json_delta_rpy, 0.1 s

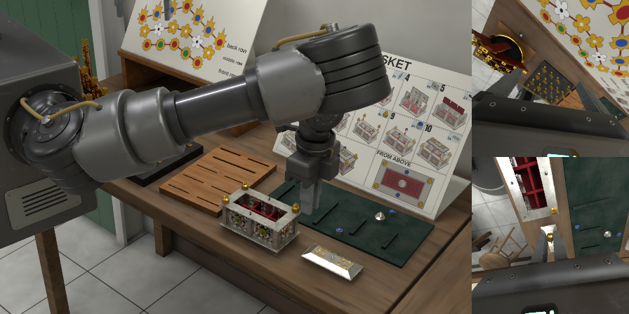R 478 -331 106, 0 0 -100, 97 23 0, 12. L 535 318 288, 0 0 -100, 64 -77 0, 110. Base. Camera -223 -975 788, 54 66 -52, 78 -63 1

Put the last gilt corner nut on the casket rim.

{"right": {"position": {"x": -9.1, "y": 4.6, "z": -0.1}, "rotation": {"roll": -0.2, "pitch": -0.4, "yaw": 9.3}, "grip": 0.00}}
